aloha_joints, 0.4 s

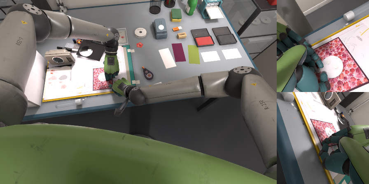R joints 62 4 -117 94 7 -44 70, 370 174 2, 16 8 -98, 46 88 15, 0, tips 32 78 94, 29 110 121, 6 40 64, -10 38 59, -22 37 55. L joints 76 28 -124 62 -59 81 50, 452 275 1, -7 24 -97, 93 36 2, 5, tips 18 -32 106, 18 -61 108, 6 -44 74, -10 -40 66, -21 -39 60. Camera 107 14 681, 39 9 -92, 23 -97 0
[1.324, 0.497, -2.166, 1.086, -1.038, 1.418, 0.878, 0.05, 0.018, -0.032, 0.106, 0.018, -0.061, 0.108, 0.006, -0.044, 0.074, -0.010, -0.040, 0.066, -0.021, -0.039, 0.060, 1.088, 0.075, -2.046, 1.638, 0.125, -0.766, 1.224, 0.00, 0.032, 0.078, 0.094, 0.029, 0.110, 0.121, 0.006, 0.040, 0.064, -0.010, 0.038, 0.059, -0.022, 0.037, 0.055]

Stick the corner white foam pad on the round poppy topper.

[1.318, 0.491, -2.165, 1.076, -1.041, 1.422, 0.880, 0.05, 0.018, -0.033, 0.107, 0.018, -0.061, 0.108, 0.006, -0.044, 0.075, -0.010, -0.041, 0.065, -0.021, -0.039, 0.059, 1.088, 0.074, -2.046, 1.637, 0.126, -0.766, 1.223, 0.00, 0.032, 0.078, 0.094, 0.028, 0.110, 0.121, 0.006, 0.040, 0.064, -0.010, 0.038, 0.059, -0.022, 0.038, 0.056]
